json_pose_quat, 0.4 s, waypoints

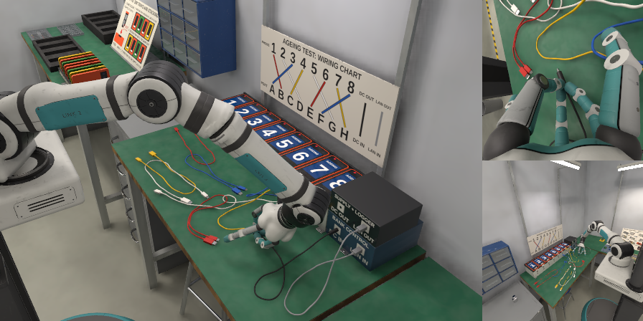R 551 -240 43, -13 63 -77, 16 -75 -64, 2, tips 0 -7 143, 89 -29 145, 8 6 145, -8 6 145, -89 -29 145. Base. Camera 75 -950 861, 42 71 -57, 85 -52 -1
{"arm": {"position": [0.551, -0.240, 0.043], "rotation": [0.341, -0.934, -0.098, 0.032], "gripper": 0.002, "thumb": [0.000, -0.007, 0.143], "index": [0.089, -0.029, 0.145], "middle": [0.008, 0.006, 0.145], "ring": [-0.008, 0.006, 0.145], "little": [-0.089, -0.029, 0.145]}, "base": [0.000, 0.000, 0.000]}

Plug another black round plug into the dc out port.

{"arm": {"position": [0.555, -0.249, 0.078], "rotation": [0.343, -0.938, -0.039, 0.012], "gripper": 0.000, "index": [0.090, -0.029, 0.144], "middle": [0.004, 0.005, 0.143], "ring": [-0.004, 0.005, 0.143]}}
